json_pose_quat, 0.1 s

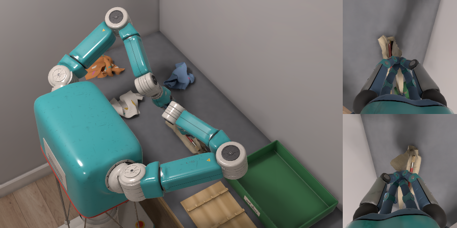R 420 -123 145, 52 1 -85, -61 70 -36, 0, tips 0 -5 124, 8 0 125, 0 6 128, -7 0 128. L 411 50 147, 52 -1 -85, 61 71 36, 0, tips 0 6 125, 7 0 124, 0 -7 125, -6 0 125. Base. Camera -270 -937 1484, 37 53 -76, 83 -55 2
{"right": {"position": [0.420, -0.123, 0.145], "rotation": [0.253, -0.373, 0.887, -0.098], "gripper": 0.000, "thumb": [0.000, -0.005, 0.124], "index": [0.008, 0.000, 0.125], "middle": [0.000, 0.006, 0.128], "ring": [-0.007, 0.000, 0.128]}, "left": {"position": [0.411, 0.050, 0.147], "rotation": [0.251, 0.371, 0.889, 0.098], "gripper": 0.000, "thumb": [0.000, 0.006, 0.125], "index": [0.007, 0.000, 0.124], "middle": [0.000, -0.007, 0.125], "ring": [-0.006, 0.000, 0.125]}, "base": [0.000, 0.000, 0.000]}

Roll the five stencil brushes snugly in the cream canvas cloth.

{"right": {"position": [0.423, -0.122, 0.147], "thumb": [0.000, 0.013, 0.112], "index": [-0.020, 0.000, 0.105], "middle": [0.000, -0.027, 0.107], "ring": [0.025, 0.000, 0.106]}, "left": {"position": [0.415, 0.051, 0.149], "thumb": [0.000, -0.014, 0.112], "index": [-0.019, 0.000, 0.105], "middle": [0.000, 0.019, 0.106], "ring": [0.022, 0.000, 0.106]}}
